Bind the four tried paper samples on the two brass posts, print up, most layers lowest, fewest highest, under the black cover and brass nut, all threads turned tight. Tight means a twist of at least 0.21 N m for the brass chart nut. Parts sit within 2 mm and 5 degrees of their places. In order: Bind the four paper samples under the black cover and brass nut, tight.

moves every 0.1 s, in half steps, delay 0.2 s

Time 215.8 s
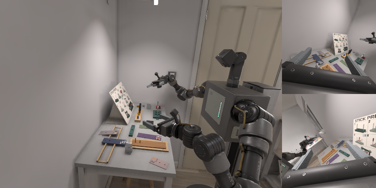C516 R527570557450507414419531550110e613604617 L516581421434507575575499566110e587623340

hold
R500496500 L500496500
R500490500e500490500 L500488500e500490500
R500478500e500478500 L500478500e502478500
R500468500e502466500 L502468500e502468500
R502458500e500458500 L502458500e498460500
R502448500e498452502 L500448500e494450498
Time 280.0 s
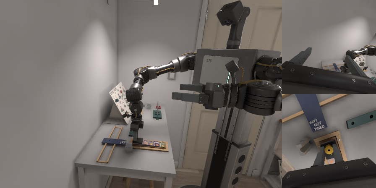C516 R496636458500600500540500592026e501543513 L529528369410507542542499591110e627571323

R501502498500618500500
R501502498500616500500e499494497
R501502498500616500500
R501502498500616500500e499494497
R501502498500618500500
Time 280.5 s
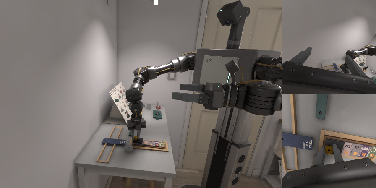C516 R496636458500600500599500513026e501542513 L529528369410507542542499591110e627571323

R501500498500618500500e499496497
R501500498500616500500
R499500497500616500500e503510503
R499500497499616502500
R498500499499610502500
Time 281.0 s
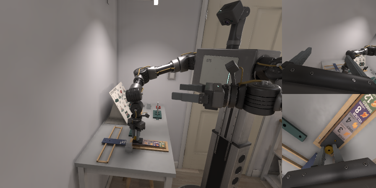C516 R496636458500600500561500421026e501543513 L529528368410507542542499591110e627571323

R500502500500570500500
R500500500500528500500
hold
hold
R500502500500498500510
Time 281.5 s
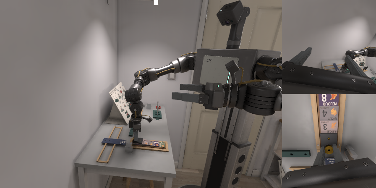C516 R496636458500600500513500401026e502547514 L529528368410507542542499591110e627571323

R500502500500498500509
R500500500
R500500500500500500500
R500500500500494500500
R500500500500456500500e495486496
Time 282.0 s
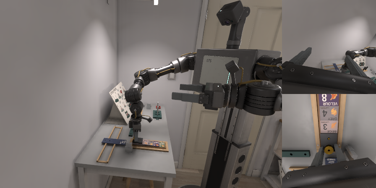C516 R496636458500600500514500401035e503547514 L529528368410507542542499591110e627571323

R501498498500416500500e488466491
R500498500500396500500e486458486
R500500500500392500500
R499500502500390500500
R499500502500392500500
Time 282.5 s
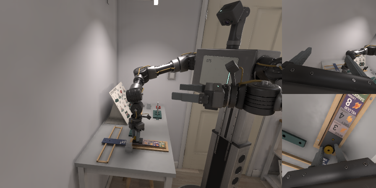C516 R496636458500600500574500432035e500540512 L529528368410507542542499591110e627571323

R500498500500390500500
R500498500500390500500
R500500500501392498500
R500500500500390500500e495474485
R500500500500390500500
